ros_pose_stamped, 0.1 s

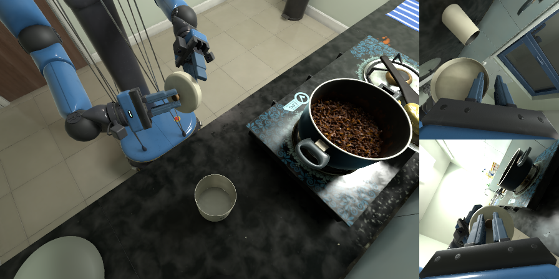R 553 -36 1105, 33 94 4, 60 -18 -78, 19. L 555 36 1124, 88 -46 -6, 33 51 80, 26. Camera 863 -165 1510, -36 28 -89, 62 78 -1
right_pose: {position: {x: 0.5528, y: -0.0358, z: 1.1046}, orientation: {x: -0.682, y: -0.117, z: -0.349, w: 0.631}}
right_gripper: {position: 0.0193}
left_pose: {position: {x: 0.5546, y: 0.0362, z: 1.1243}, orientation: {x: 0.472, y: 0.556, z: 0.149, w: 0.668}}
left_gripper: {position: 0.0264}

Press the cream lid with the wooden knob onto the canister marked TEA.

right_pose: {position: {x: 0.5529, y: -0.0358, z: 1.1047}, orientation: {x: -0.682, y: -0.117, z: -0.349, w: 0.632}}
right_gripper: {position: 0.0003}
left_pose: {position: {x: 0.5544, y: 0.0361, z: 1.1244}, orientation: {x: 0.472, y: 0.556, z: 0.149, w: 0.667}}
